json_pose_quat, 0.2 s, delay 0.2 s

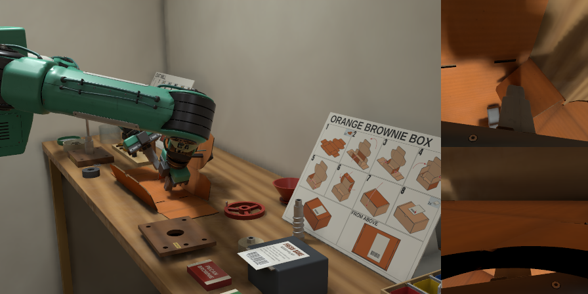R 528 -4 16, -1 60 -80, 4 -80 -60, 0. L 538 108 53, 35 -43 -83, 93 3 37, 0. Base. Camera -28 -1439 521, 44 86 -24, 89 -46 -3
{"right": {"position": [0.528, -0.004, 0.016], "rotation": [0.318, -0.948, -0.020, 0.001], "gripper": 0.000}, "left": {"position": [0.538, 0.108, 0.053], "rotation": [0.288, 0.697, 0.656, -0.023], "gripper": 0.000}, "base": [0.000, 0.000, 0.000]}

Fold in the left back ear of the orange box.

{"right": {"position": [0.528, -0.005, 0.005], "rotation": [0.311, -0.950, -0.019, 0.003]}, "left": {"position": [0.558, 0.082, 0.044], "rotation": [0.284, 0.694, 0.657, 0.075]}}
